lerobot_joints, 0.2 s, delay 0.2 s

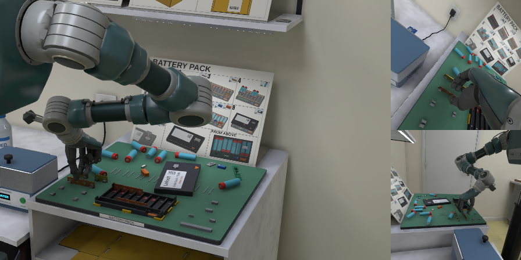R joints 58 23 -108 120 13 -91 107, 367 39 49, 0 0 -100, 100 1 0, 17, tips 15 31 125, 24 63 126, 7 62 125, -10 40 66, -22 39 59. Torso joints 835. Base. Camera -780 -726 677, 88 34 -34, 37 -93 4
{"j1.pos": 57.6, "j2.pos": 23.3, "j3.pos": -108.1, "j4.pos": 119.7, "j5.pos": 12.6, "j6.pos": -91.1, "j7.pos": 106.5, "grip.pos": 18, "thumb_x.pos": 14.8, "thumb_y.pos": 30.5, "thumb_z.pos": 124.6, "index_x.pos": 23.8, "index_y.pos": 62.9, "index_z.pos": 125.6, "middle_x.pos": 6.8, "middle_y.pos": 62.4, "middle_z.pos": 125.0, "ring_x.pos": -9.6, "ring_y.pos": 39.9, "ring_z.pos": 65.5, "little_x.pos": -21.6, "little_y.pos": 38.8, "little_z.pos": 59.2, "t1.pos": 834.7, "forward.pos": 0.0, "left.pos": 0.0, "turn_left.pos": 0.0}

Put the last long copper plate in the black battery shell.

{"j1.pos": 56.2, "j2.pos": 23.4, "j3.pos": -109.0, "j4.pos": 117.7, "j5.pos": 10.8, "j6.pos": -89.1, "j7.pos": 106.5, "grip.pos": 6, "thumb_x.pos": 15.8, "thumb_y.pos": 36.5, "thumb_z.pos": 123.5, "index_x.pos": 23.7, "index_y.pos": 59.3, "index_z.pos": 125.0, "middle_x.pos": 6.2, "middle_y.pos": 59.7, "middle_z.pos": 124.4, "ring_x.pos": -9.7, "ring_y.pos": 39.9, "ring_z.pos": 65.1, "little_x.pos": -20.6, "little_y.pos": 38.8, "little_z.pos": 58.7, "t1.pos": 834.7, "forward.pos": -0.1, "left.pos": -0.1, "turn_left.pos": 0.0}
